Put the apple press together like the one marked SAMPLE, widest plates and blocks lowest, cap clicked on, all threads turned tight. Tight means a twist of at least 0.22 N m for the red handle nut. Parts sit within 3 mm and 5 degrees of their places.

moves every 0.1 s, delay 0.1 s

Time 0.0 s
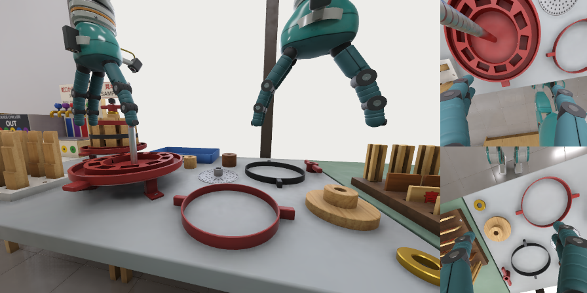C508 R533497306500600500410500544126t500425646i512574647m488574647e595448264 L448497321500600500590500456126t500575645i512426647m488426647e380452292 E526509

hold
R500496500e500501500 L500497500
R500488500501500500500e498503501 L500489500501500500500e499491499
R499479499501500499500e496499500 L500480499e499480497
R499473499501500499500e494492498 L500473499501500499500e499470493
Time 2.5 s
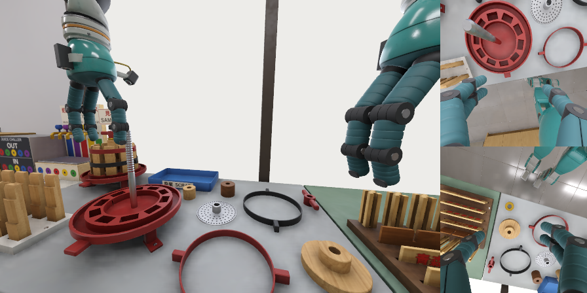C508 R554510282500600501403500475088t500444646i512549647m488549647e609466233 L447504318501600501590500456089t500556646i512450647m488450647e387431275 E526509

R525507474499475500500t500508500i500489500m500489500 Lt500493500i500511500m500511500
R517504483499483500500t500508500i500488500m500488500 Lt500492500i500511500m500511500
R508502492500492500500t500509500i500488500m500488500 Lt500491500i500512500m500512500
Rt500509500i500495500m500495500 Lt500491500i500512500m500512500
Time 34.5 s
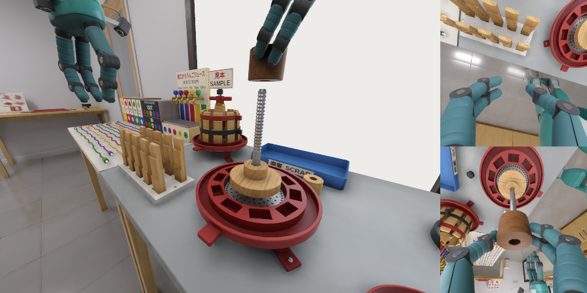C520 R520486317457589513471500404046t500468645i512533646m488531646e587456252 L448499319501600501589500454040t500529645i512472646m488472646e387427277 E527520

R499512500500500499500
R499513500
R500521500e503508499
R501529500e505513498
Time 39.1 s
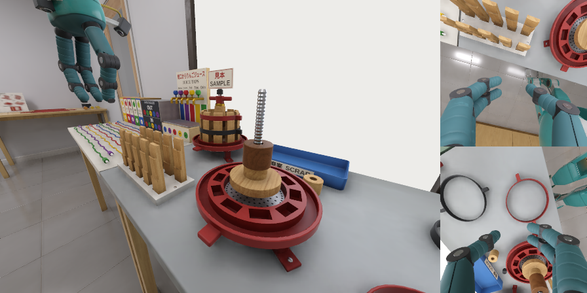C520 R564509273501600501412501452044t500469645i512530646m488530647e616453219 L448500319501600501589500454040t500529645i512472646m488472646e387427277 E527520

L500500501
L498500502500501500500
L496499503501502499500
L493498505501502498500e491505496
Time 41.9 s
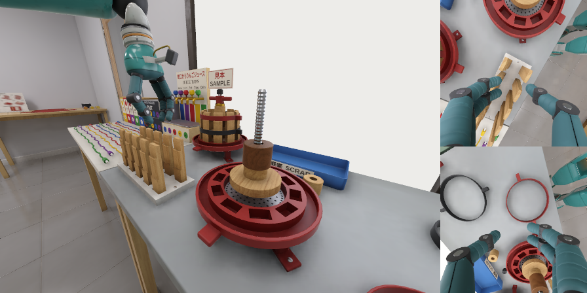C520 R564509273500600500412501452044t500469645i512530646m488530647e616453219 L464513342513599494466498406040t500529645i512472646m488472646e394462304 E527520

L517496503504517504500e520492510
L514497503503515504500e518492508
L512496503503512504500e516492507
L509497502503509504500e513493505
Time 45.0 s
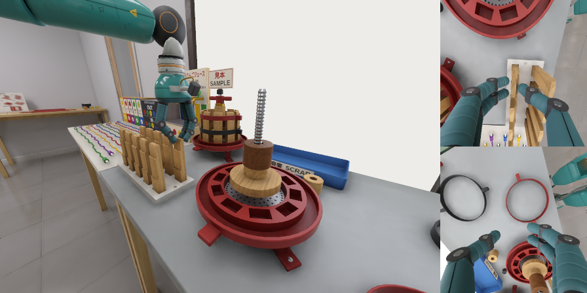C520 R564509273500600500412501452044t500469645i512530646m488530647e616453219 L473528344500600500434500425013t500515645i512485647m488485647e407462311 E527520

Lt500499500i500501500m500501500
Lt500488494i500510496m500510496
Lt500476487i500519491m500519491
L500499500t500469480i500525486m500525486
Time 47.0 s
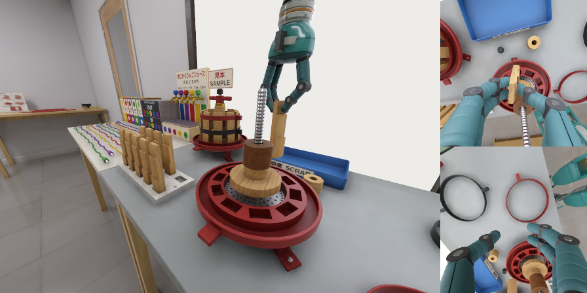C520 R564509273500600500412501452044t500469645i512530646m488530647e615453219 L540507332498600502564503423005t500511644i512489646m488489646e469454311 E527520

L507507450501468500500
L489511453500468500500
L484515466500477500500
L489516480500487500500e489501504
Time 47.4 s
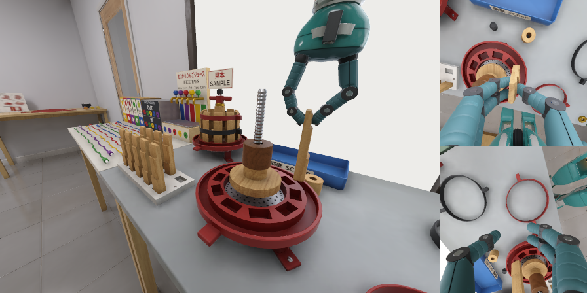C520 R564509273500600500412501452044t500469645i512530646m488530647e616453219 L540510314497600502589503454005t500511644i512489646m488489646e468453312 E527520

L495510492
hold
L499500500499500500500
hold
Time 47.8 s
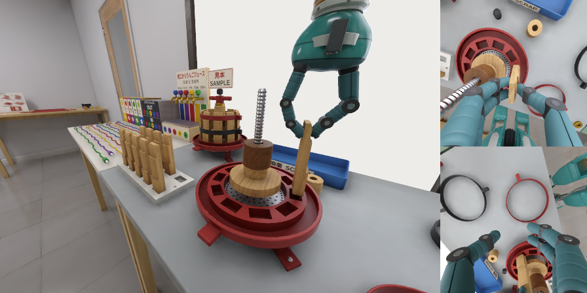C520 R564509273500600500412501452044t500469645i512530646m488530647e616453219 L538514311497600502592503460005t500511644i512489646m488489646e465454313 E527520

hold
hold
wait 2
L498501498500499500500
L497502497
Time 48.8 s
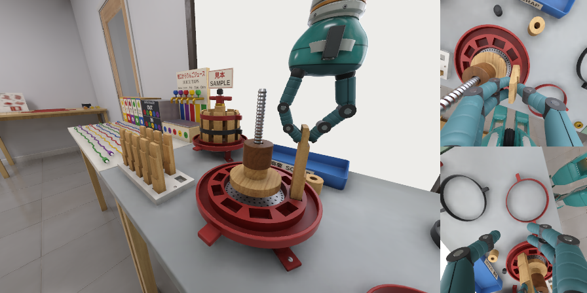C520 R564509273500600500412501452044t500469645i512530646m488530647e616453219 L537516310497600501592503461005t500511644i512489646m488489646e464454313 E527520

L500505500
L500505499
L500505500
L500505500
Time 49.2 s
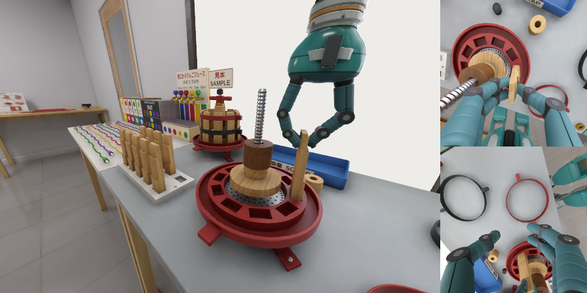C520 R564509273500600500412501452044t500469645i512530646m488530647e616453219 L537518310497600501592503461005t500511644i512489646m488489646e464456314 E527520

L500505500
L500504500
hold
hold
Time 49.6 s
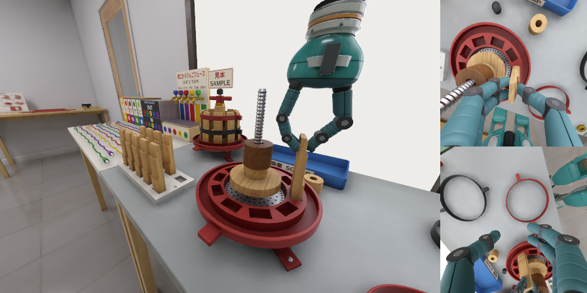C520 R564509273500600501412501452044t500469645i512530646m488530647e616453219 L537520310497600501592503461005t500511644i512489646m488489646e464457314 E527520

Lt500484492i500513494m500514494
Lt500501500i500501500m500501500
Lt500501500i500499500m500499500
Lt500502500i500497500m500497500
Lt500503500i500496500m500496500
L500501500
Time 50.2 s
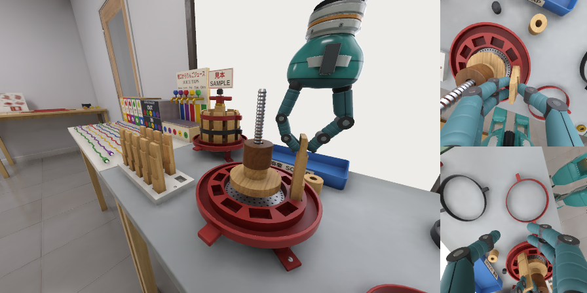C520 R564509273500600500412501452044t500469645i512530646m488530647e616453219 L537520310497600501592503461011t500514645i512486646m488486647e464457314 E527520

hold
Lt500502500i500498500m500498500
L500494500
L500484500
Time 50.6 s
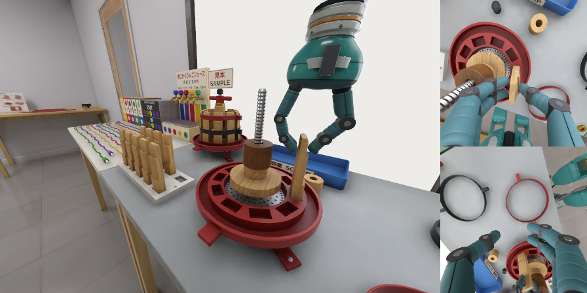C520 R564509273500600500412501452044t500469645i512530646m488530647e616453219 L537519310497600501592503461017t500517645i512483647m488483647e464456314 E527520

L500477495500502500500t500504500i500497500m500497500
L498475485500508500500
L490482472500518500500
L478494460500528500500
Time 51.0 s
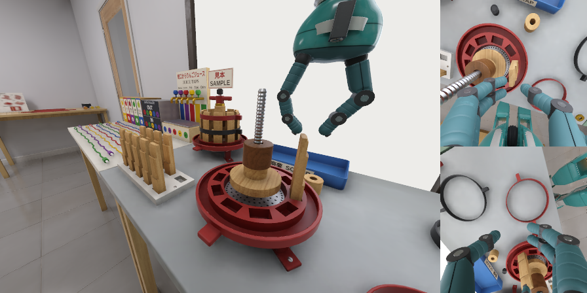C520 R564509273500600500412501452044t500469645i512530646m488530647e616453219 L536510306498600502588503453023t500521645i512481647m488481647e464452313 E527520

L463504463500534500500
L449506479499535500500
L441506499498534500500
L441505516498531500500e437504503
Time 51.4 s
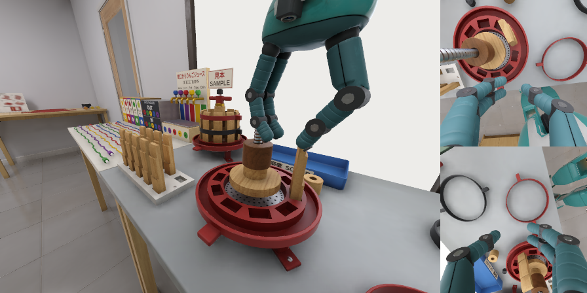C520 R564509273500600501412501452044t500469645i512530646m488530647e616453219 L518511294499600503555503416024t500521645i512480647m488480647e451452316 E527520

L445505528499532501500e436505498
L449504534499536501500e439505493
L450504537499538501500e443505488
L451504539499536501500e448504485
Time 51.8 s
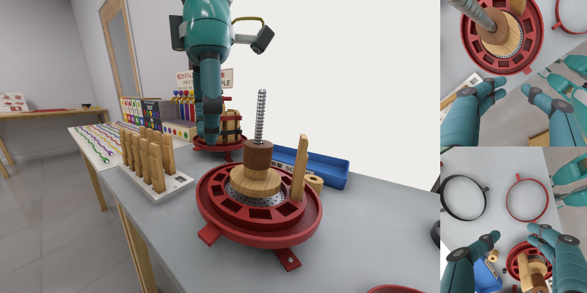C520 R564509273500600501412501452044t500469645i512530646m488530647e616453219 L495513306500600502507502400024t500521645i512480647m488480647e424454315 E527520

L452503540499535501500e452501482
L452504540499535501500
L455505537500533500500
L460512533499531500500
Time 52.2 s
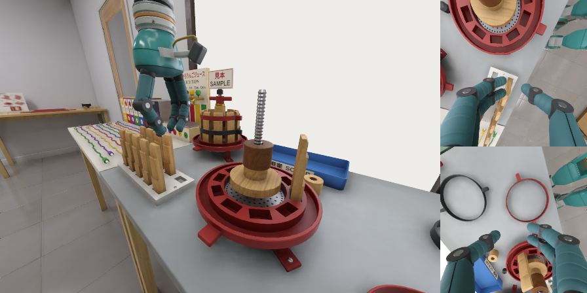C520 R564510273500600501412501452044t500469645i512530646m488530647e616453218 L471515325501600500451501413024t500521645i512480647m488480647e398456306 E527520

L471520524500523501500t500496501i500505500m500505500
L485528513500511501500
L495530504t500496500i500505500m500505500
L500525500t500494500i500505500m500505500
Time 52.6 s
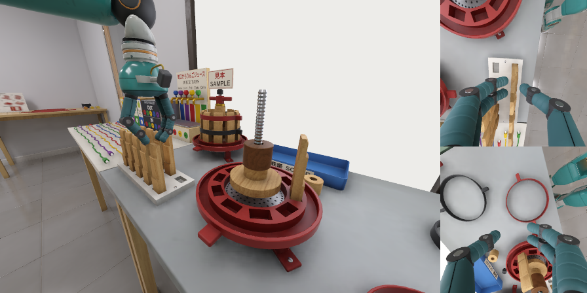C520 R564510273500600500412501452044t500469645i512530646m488530647e616453219 L463526332500600500434499425016t500518646i512485647m488484647e394460304 E527520

L501516500t500494500i500505500m500505500
L500506500t500495500i500505500m500505500
Lt500499500i500501500m500501500
Lt500487494i500509496m500509496
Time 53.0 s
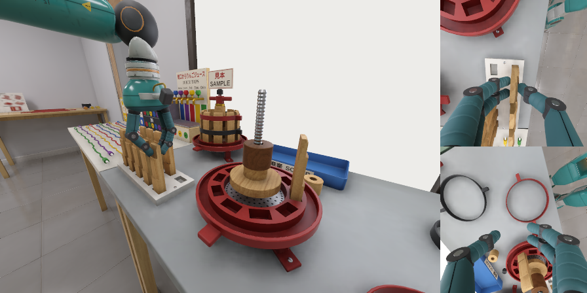C520 R564510273500600501412501452044t500469645i512530646m488530647e616453219 L463530332500600500434500425009t500514646i512488647m488488647e394461304 E527520

Lt500475486i500518491m500518491
L500495500t500468479i500525486m500525486
L500485500t500470481i500524487
L504473501500496500500t500470481m500525487
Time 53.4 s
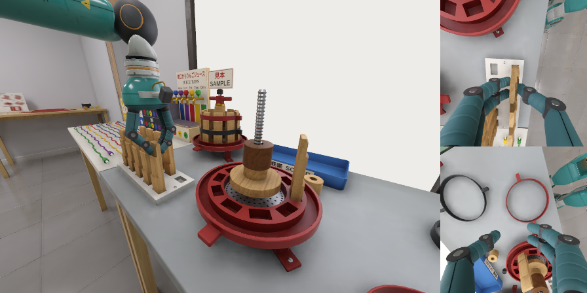C520 R564510273500600500412501452044t500469645i512530646m488530647e616453218 L463527332500600500434500425005t500511645i512489646m488489646e394460304 E527520

L510464502500489500500
L522462504501480500500i500524487e518487509
L535464507501470500500
L545471509500462500500
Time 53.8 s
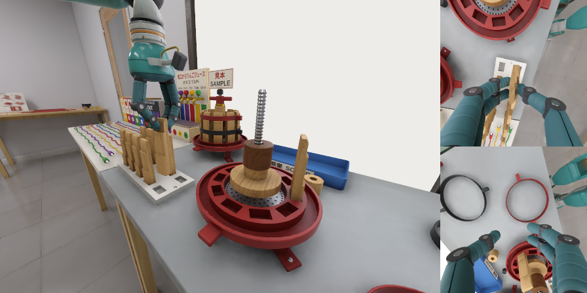C520 R564510273501600500412501452044t500469645i512530646m488530647e616453219 L470514334500600501453501412005t500511645i512489646m488489646e398456306 E527520

L550482510500457500500
L552491510501454500500
L555496511502453500500
L558498511502453500500e558496510
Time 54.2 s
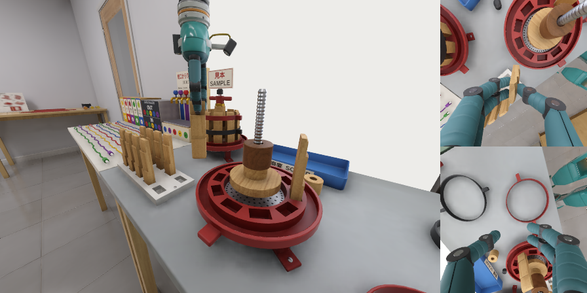C520 R564509273501600500412501452044t500469645i512530646m488530647e616453219 L495506338500600501525501403005t500511645i512489646m488489646e424455316 E527520

L558500510501452500500
L556499507501453500500
L554501504501457500500
L553501496502459500500
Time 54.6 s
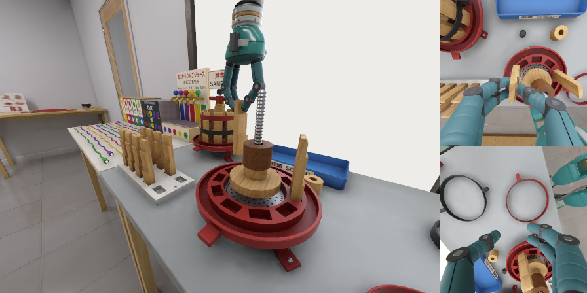C520 R564510273500600500412501452044t500469645i512530646m488530647e615453219 L517506341498600501576502435005t500511645i512489646m488489646e444454317 E527520

L550502484501459500500
L541505470501457500500
L525510458501456501500
L512513460501464500500
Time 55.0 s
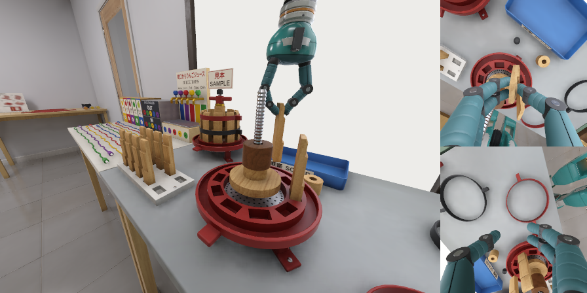C520 R564510273500600500412501452044t500469645i512530646m488530647e615453219 L536508332497600500600503493005t500511645i512489646m488489646e465454313 E527520

L504515474500478500500
L501512487499490500500
L501506495
L500501499500499500500
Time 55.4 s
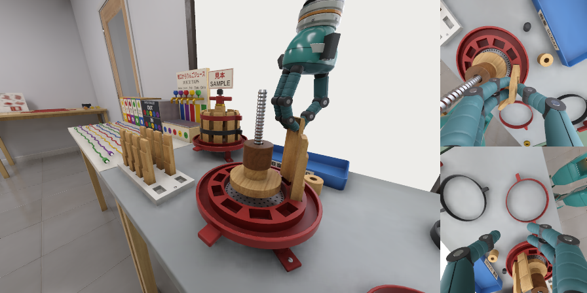C520 R564510273500600500412501452044t500469645i512530646m488530647e616453219 L538513322497600499598503521005t500511645i512489646m488489646e466456313 E527520

hold
hold
hold
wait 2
L499501501
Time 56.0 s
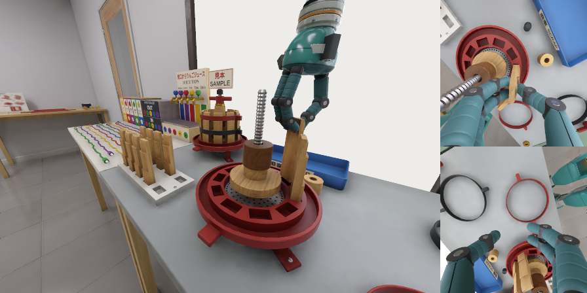C520 R564510273500600500412501452044t500469645i512530646m488530647e616453219 L538514322497600499598503522005t500511645i512489646m488489646e466456313 E527520

L499502501
L499504501500500499500
L499505501
L499505500
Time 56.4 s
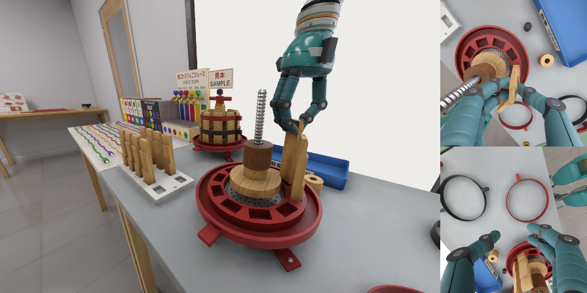C520 R564510273500600500412501452044t500469645i512530646m488530647e616453219 L538515322497600499598503522005t500511645i512489646m488489646e465457313 E527520

L500505499
L501505500
L501505500
L500505500
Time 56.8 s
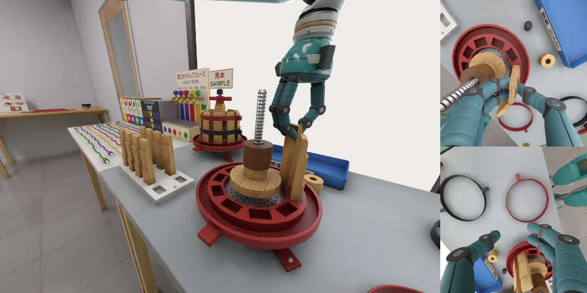C520 R564510273500600500412501452044t500469645i512530646m488530647e616453219 L538517322497600499598503522005t500511645i512489646m488489646e465458313 E527520

L500505500
L500505500
L500505500
L500504500t500471482i500525487
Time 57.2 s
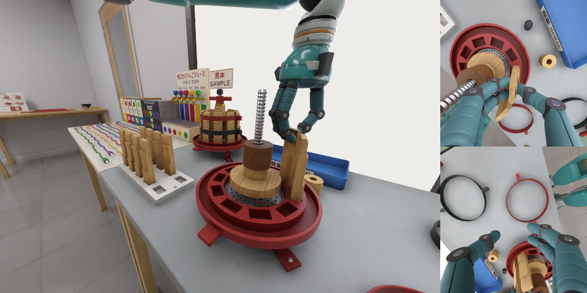C520 R564510273500600500412501452044t500469645i512530646m488530647e616453219 L538520322497600500598503522005t500511645i512489646m488489646e465459314 E527520

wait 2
Lt500484492i500513494m500513494
Lt500499500i500501500m500501500
Lt500501500i500499500m500499500
Lt500502500i500498500m500498500
Lt500503500i500497500m500497500
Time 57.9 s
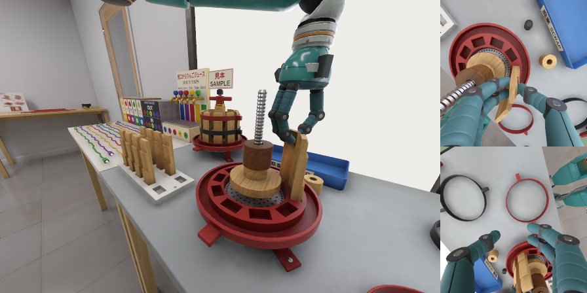C520 R564510273500600500412501452044t500469645i512530646m488530647e616453219 L538520322497600500598503522009t500514645i512487646m488487647e465459314 E527520

Li500497500m500497500
hold
Lt500502500i500498500m500498500
hold
Lt500502500
L500495500i500499500m500499500
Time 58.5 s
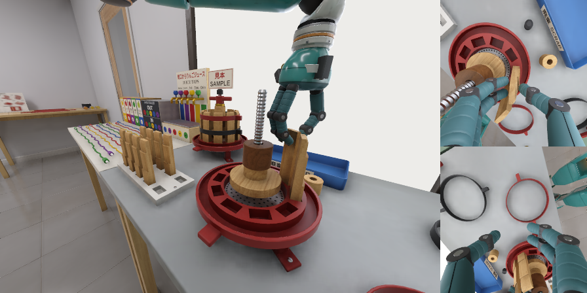C520 R564510273500600500412501452044t500469645i512530646m488530647e616453219 L538520322497600500598503522017t500517645i512484646m488483647e465459314 E527520

L500486500
L500478504500499500500t500503500i500497500m500497500
L501474512500497500500i500497500
L498480525500495500500
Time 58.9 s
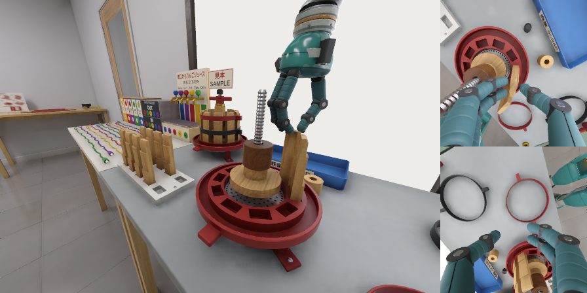C520 R564510273500600501412501452044t500469645i512530646m488530647e616453219 L538513324498600500597502523021t500520645i512482646m488482647e465457313 E527520

L491494540500491500500
L477504543500489500500
L459506533500489499500
L447505522500489499500
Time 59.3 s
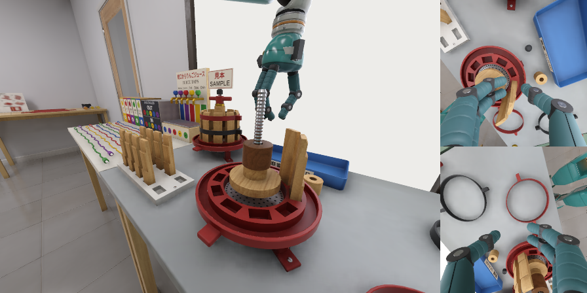C520 R564510273500600500412500452044t500469645i512530646m488530647e615453218 L528511340498600499593502538024t500521645i512480647m488480647e459456315 E527520

L442504515501488500500e445496508
L442505512501487500500e445495504
L443504511500488500500
L443504510500489499500
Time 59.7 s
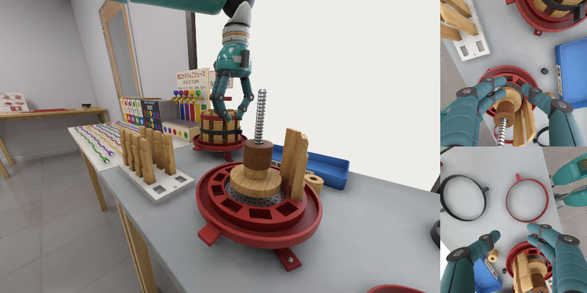C520 R564509273500600500412501452044t500469645i512530646m488530647e616453219 L506513346499600500585501553024t500521645i512480647m488480647e441455317 E527520

L442504510500489499500
L441504511500488500500
L442504511500488500500
L447508510500490500500
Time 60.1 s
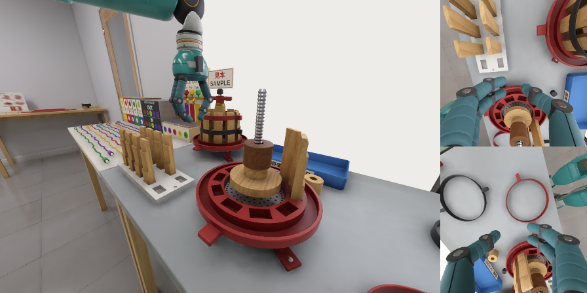C520 R564509273500600501412501452044t500469645i512530646m488530647e616453219 L480514351500600500575500567024t500521645i512480647m488480647e418455314 E527520

L455515508500491500500
L469523505500494500500t500496500i500505500m500505500
L485528503
L496528501t500496500i500505500m500505500
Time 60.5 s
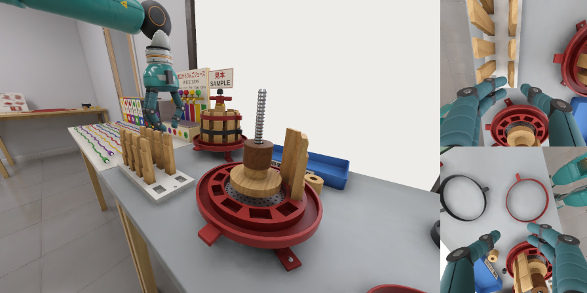C520 R564509273500600500412501452044t500469645i512530646m488530647e616453219 L463524354501600500567499575018t500518645i512483647m488483647e404457309 E527520

L500523500t500496500i500505500m500505500e502505502
L501515500t500496500i500505500m500505500
Lt500496500i500505500m500505500
L500502499500499500500t500496500i500505500m500505500
